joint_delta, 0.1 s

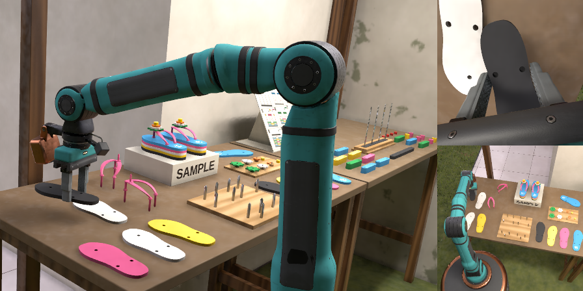R joints -34 0 110 0 69 -3, 545 322 62, 0 0 -100, -59 81 0, 51. Camera -636 732 526, 80 -55 -25, -54 -83 11

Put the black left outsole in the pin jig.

R540453514500534480496
